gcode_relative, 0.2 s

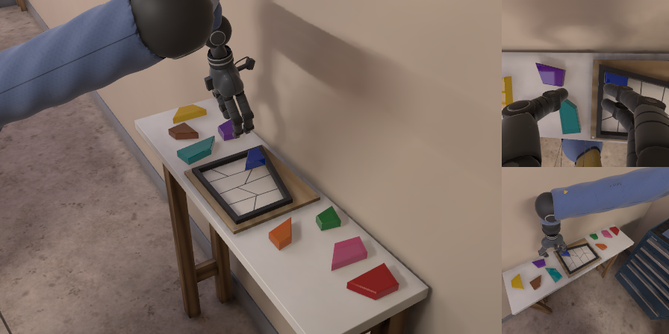R 615 -642 104, 18 -6 -98, -68 -73 -8, 61, tips 0 -42 176, 15 41 178, -15 41 178. Base. Camera -516 -1110 820, 76 29 -58, 33 -94 -3

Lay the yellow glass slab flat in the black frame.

G91 G1 X24.8 Y40.3 Z-0.2 A-1.4 B-4.5 C0.3 S61.3
